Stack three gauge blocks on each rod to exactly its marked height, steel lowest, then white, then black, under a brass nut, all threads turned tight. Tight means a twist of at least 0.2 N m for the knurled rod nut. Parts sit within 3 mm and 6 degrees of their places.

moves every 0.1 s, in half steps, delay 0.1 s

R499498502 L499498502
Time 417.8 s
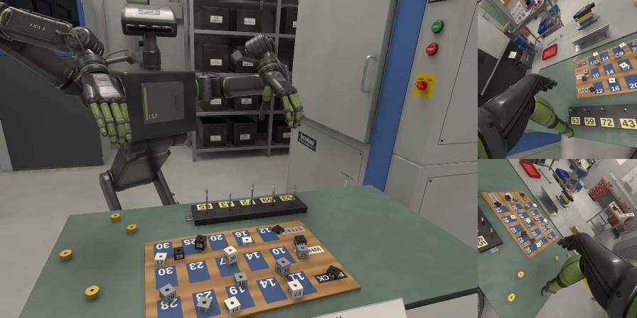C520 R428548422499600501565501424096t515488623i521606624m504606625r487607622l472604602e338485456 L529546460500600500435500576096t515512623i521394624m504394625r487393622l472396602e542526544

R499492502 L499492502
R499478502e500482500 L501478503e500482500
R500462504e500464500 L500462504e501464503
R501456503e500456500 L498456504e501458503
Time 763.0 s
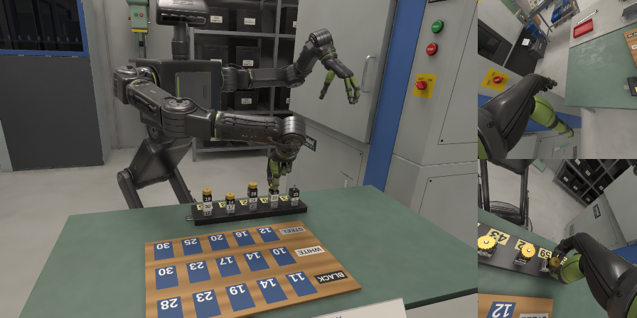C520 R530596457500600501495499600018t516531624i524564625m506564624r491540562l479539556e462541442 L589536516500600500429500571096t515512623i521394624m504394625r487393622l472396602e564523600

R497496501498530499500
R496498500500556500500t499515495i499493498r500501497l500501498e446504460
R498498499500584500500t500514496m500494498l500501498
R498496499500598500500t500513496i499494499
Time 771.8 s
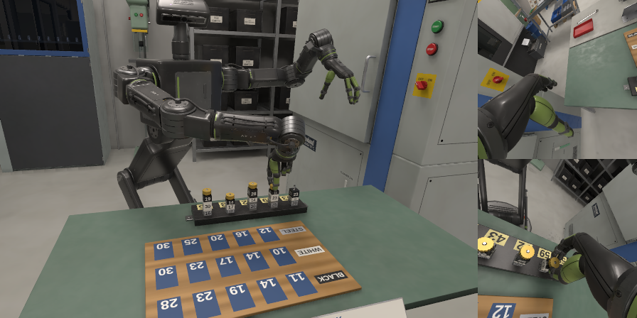C520 R530596457500600500496500600020t515529624i524565625m506564625r490540566l479539559e462542441 L589537516500600500429500571096t515512623i521394624m504394625r487393622l472396602e564523600

Rt501518495i499492498m500491497r500500497
R498498499500506500500r500500497l501501498
R498500499500526500500l500500498
R496500498498550499500t501516495r500500497l500500498
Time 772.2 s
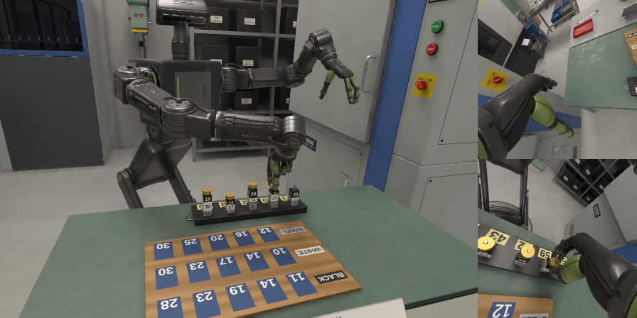C520 R530596457500600500497500600017t515530624i524563625m506563625r490540562l479540556e462542441 L589536516500600500429500571096t515512623i521394624m504394625r487393622l472396602e564523600

R496502498498580499500t501514495i499494498m500493497l500500498e425508448
R496502498500598500500t501512496r500501497l500501498
R496500498500598500500t501511497i499495499m500494498l500501498
R497502496500592500500r500501498l500501498e438480467
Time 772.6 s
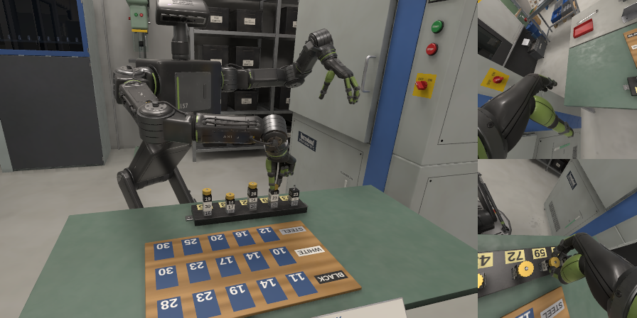C520 R530596457500600499549501587018t515530624i524563625m506563625r490540559l479540553e447543432 L589536516500600500429500571096t515512623i521394624m504394625r487393622l472396602e564523600

R497502496500586500500t501512497r500501498
R496502498499578497500i499494498l500501499
R496502498499576497500e479494492
R497502496500576500500t501511497r499502499
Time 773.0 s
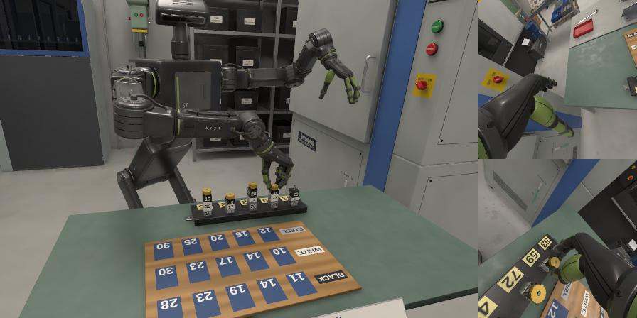C520 R530596457500600500591500541018t515530624i524563625m506563625r490541557l478541551e437538426 L589536516500600500429500571096t515512623i521394624m504394625r487393622l472396602e564523600

R499502497500578500500
R499502497500580500500
R499500497500590500500
R499500497498604499500
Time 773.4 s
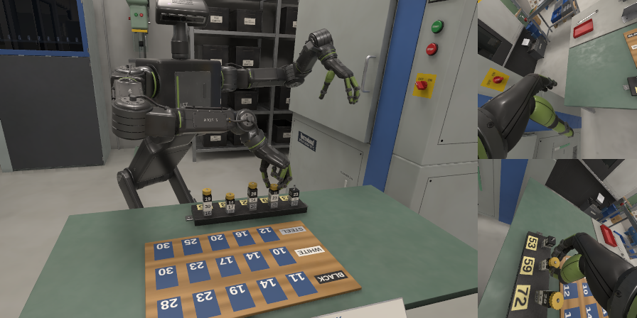C520 R530596458500600501597500477018t515530624i524563625m506563625r490543556l478542551e440541428 L589536516500600500429500571096t515512623i521394624m504394625r487393622l472396602e564523600

R499502497498612499500e575518539
R499500497500612500500i499496499m500495498
R499500497499612502500
R498502499499612502500t502511497i499497499m500496498e587510567
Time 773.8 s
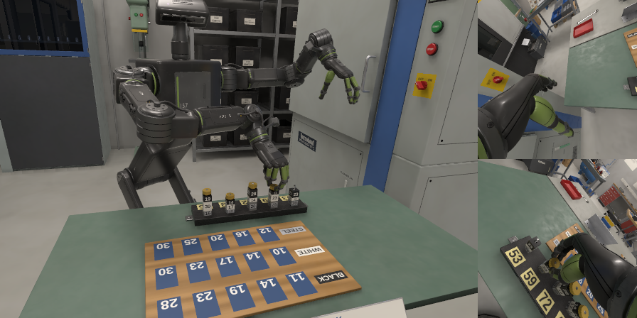C520 R530596458501600501559500419018t515529624i524562624m506562625r490543556l478542551e451544434 L589537516500600500429500571096t515512623i521394624m504394625r487393622l472396602e564523600

R497500501499596502500t501505499i500499500m500498500e573482556
R497500501499572502500t501500500i500501500m500501500e555470542
R498500499499526502500t501497500i500503500m500502500e524462514
R496500498499478502500t501495500i500505500m500504500
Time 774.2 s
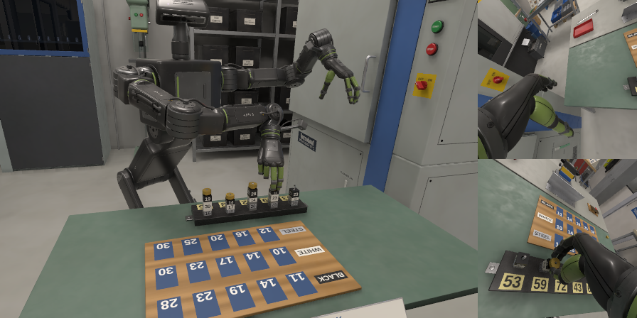C520 R531596457501600500493500400019t514528624i524562625m507564625r490543556l478542551e466542445 L589536516500600500429500571096t515512623i521394624m504394625r487393622l472396602e564523600

R496498498499436502500t501493500i500507500m500508500r500499502l500499501
R496496500499406502500i500506500m500507500r500498506l500499503e443476448
R496496500500392500500t500498500i500504501r500499504l500499503
R496498500500390500500i500502501r501497504l501498506
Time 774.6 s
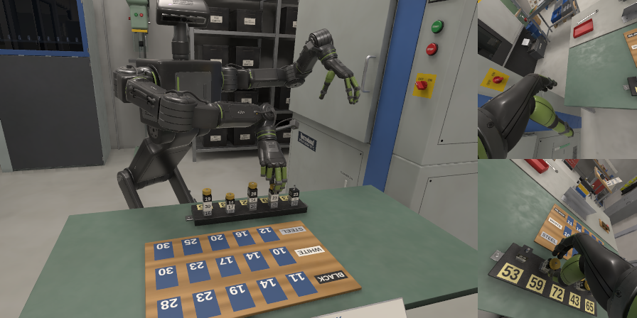C520 R531597457500600500533500406033t515522624i524569625m507571625r490542558l478541552e459537438 L589536516500600500429500571096t515512623i521394624m504394625r487393622l472396602e564523600

R496498498500390500500r501498504l501499503
R496498498500390500500i500501500l500500503
R498498499500400500500r500500502l500500502e446482474
R498498499500416500500r499500502 Le500500500
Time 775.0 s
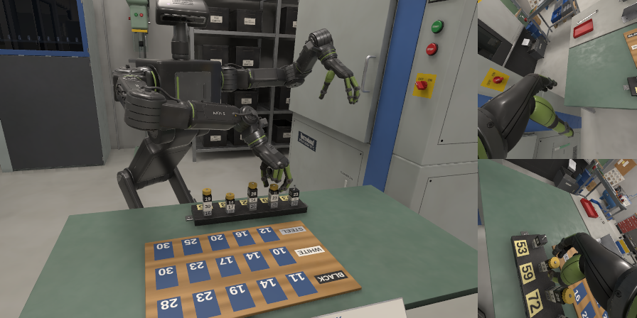C520 R530597457499600500592501461035t515522624i524571625m507572625r491539563l478540557e442534428 L589536516500600500429500571096t515512623i521394624m504394625r487393622l472396602e564523600

R498496499500426500500r499501502l501499502
R499494497501430498500
R496500498502434501500r500501501
R498498499500434500500
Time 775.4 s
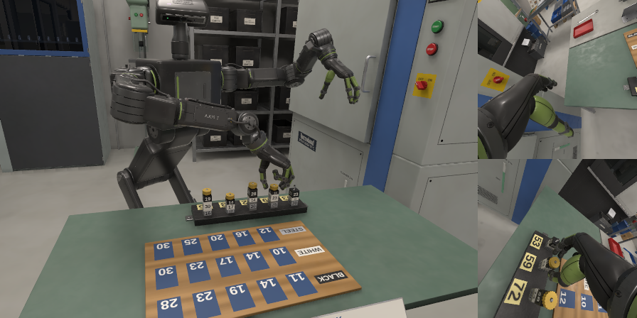C520 R530597457499600500598501518035t515522624i524572625m507572625r490540566l479539559e438530426 L589536516500600500429500571096t515512623i521394624m504394625r487393622l472396602e564523600

R497498501500430500500t500504500i500495500m500492500e513548509
R497498501500424500500m500491500
R497498501501418498500t500504500i500495500m500496500
R497496501501408498500t500504500i500495500m500496500
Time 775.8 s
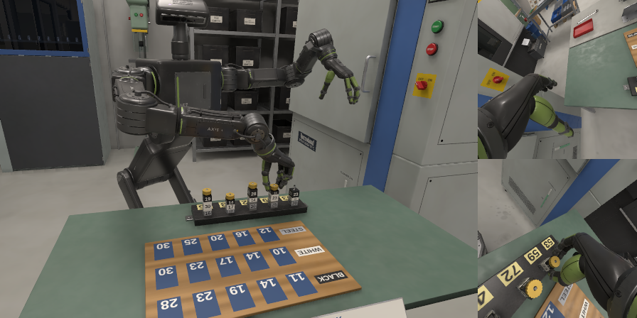C520 R530597457499600499576501565028t515524624i524568625m507566625r490540566l479539560e441537427 L589537516500600500429500571096t515512623i521394624m504394625r487393622l472396602e564523600

R497500501500396500500m500501500
R497498501500404500500t500503500i499500500
R496498500500426500500t500501500i499498500m500499500
R496496498500468500500t501505499i499496499m499496499r500500499
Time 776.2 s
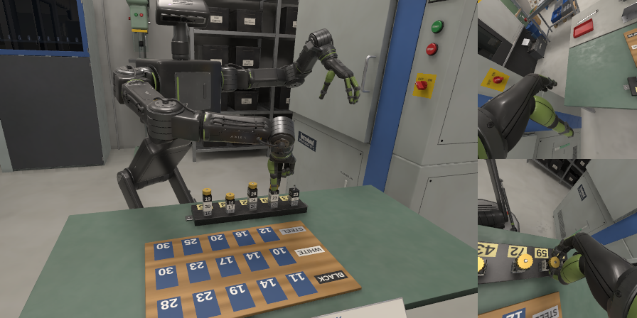C520 R531597457500600500516500599023t515527624i524565626m507566625r490540566l479539560e457542437 L589537516500600500429500571096t515512623i521394624m504394625r487393622l472396602e564523600

R496498498500518500500t501512497i499491498m499492498r500500497l500500498e486496488
R495498497498562499500t501513497l501500497
R495498497497592501500t501513497r500500497
R496498498500600500500t502513496i499492497m500494497r500500497l501501497e417492451
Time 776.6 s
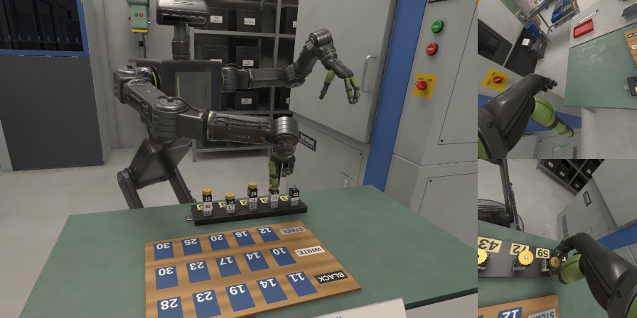C520 R530597457500600500522500597018t515530624i524564626m506563625r490540564l479539558e455541436 L589536516500600500429500571096t515512623i521394624m504394625r487393622l472396602e564523600

R496498498501594498500t502512496m500493497r500500497e437462460
R496498498498586499500t502510497i499493498m500494498r500500497l500500498
R498498499498576499500t502509497m500495498r500500497l500500498e470450483
R498498499501566498500t502510497l500500498
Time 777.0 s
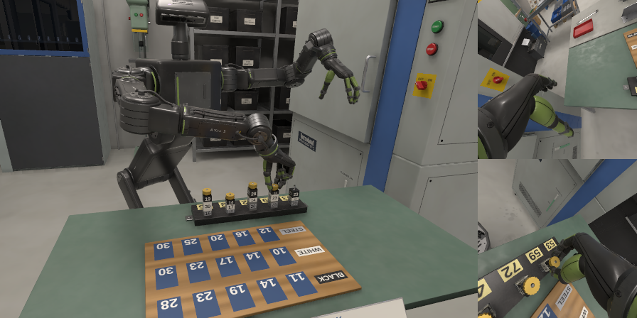C520 R530597457499600499583501555018t515530624i524564625m506563625r490540560l479539555e439532426 L589536516500600500429500571096t515512623i521394624m504394625r487393622l472396602e564523600

R498498499501560498500t501508498r500501497l500501498e495454497
R498498499501560498500t501507498i499495498m500497499l500501498
R498498499500562500500e507472504
R498498499500564500500t501508498i499495499r500501499l500501499
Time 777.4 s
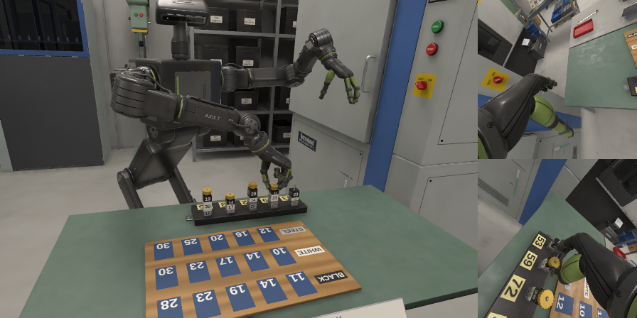C520 R530597457499600500598501519019t515529624i524564625m506563624r490541557l479540552e439526426 L589536516500600500429500571096t515512623i521394624m504394625r487393622l472396602e564523600

R498498499499566497500t501510498
R498498499499578497500t501511498i499494499m500496499r499502499l500501499
R500498500501594498500t501512497
R500498500501606498500i499493498e569516536
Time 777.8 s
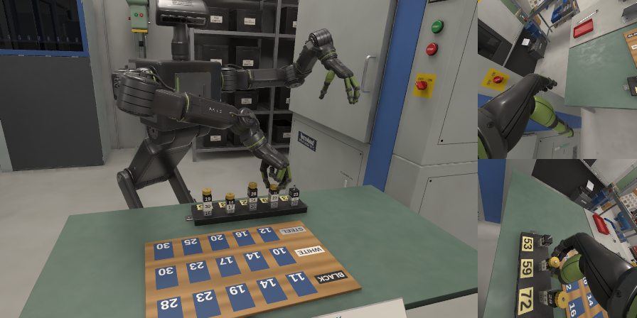C520 R530597457500600500591500460019t515529624i524563625m506562625r490542556l478542551e446528429 L589536516500600500429500571096t515512623i521394624m504394625r487393622l472396602e564524600

R500498500501612498500
R500498500500612500500t502511497e584516557
R500498500500612500500t502510498i499496499m500498499
R500498500500596500500t502505499i499498500m500499500
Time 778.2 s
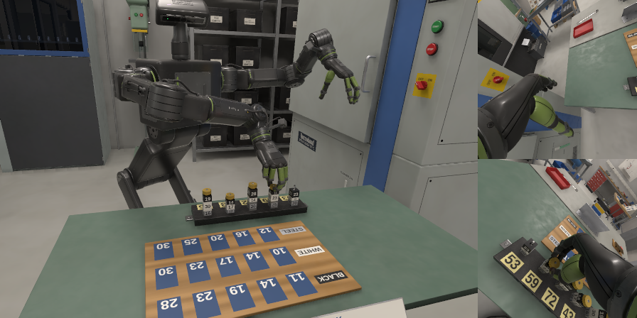C520 R530597457500600500542500409018t514528624i524562625m506562625r490543556l478542551e458530437 L589536516500600500429500571096t515512623i521394624m504394625r487393622l472396602e564523600

R499498502502574501500t501500500i500501500m500501500
R497498501502532501500t501498500i500503500m500502500
R497498501500482500500t501496500i500505500m500504500
R498500499500438500500t501493500i500509500m500508500r500499502l500499502e468474466
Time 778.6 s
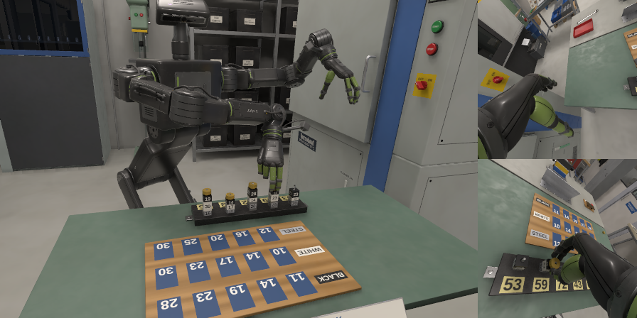C520 R531597457500600500494500400022t513526624i524564625m506564625r490543556l478542551e466534444 L589537516500600500429500571096t515512623i521394624m504394625r487393622l472396602e564523600

R498498499500408500500t501494500i500507500r500499504l500499503
R496498500499394502500t501498500r501497505l501498506
R496498500500390500500r500499506l501499504e425482448
R498498499500388500500
